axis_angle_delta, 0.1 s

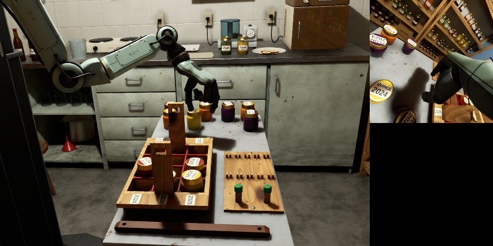R 521 313 124, 0 -14 -99, 100 4 0, 37, tips 19 17 149, 19 95 150, 8 53 89, -13 48 80. Base. Camera 952 -715 531, -40 83 -38, 91 42 -5

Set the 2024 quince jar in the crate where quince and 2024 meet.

position: -3.1 3.9 0.0; rotation: 0.08 0.11 0.99 3.5; gripper: 3.8; thumb: 0.0 0.0 0.0; index: 0.0 -0.1 0.0; middle: 0.0 0.0 0.0; ring: 0.0 0.0 -0.1
base: 0.0 0.0 0.0
